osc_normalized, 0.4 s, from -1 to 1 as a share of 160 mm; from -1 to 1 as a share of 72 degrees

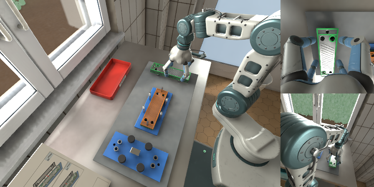R 471 -221 972, 1 0 -100, 66 75 0, 99, tips 0 -59 157, 59 0 157, 0 59 157, -59 0 157. Base. Camera 380 379 1570, 27 -52 -81, -89 -45 -2

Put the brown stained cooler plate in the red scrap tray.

[0.022, 0.375, 0.329, 0.001, 0.000, -0.267, -0.23, 0.000, 0.000, 0.000, 0.000, 0.000, 0.000, 0.000, 0.000, 0.000, 0.000, 0.000, 0.000, 0.000, 0.000, 0.000]
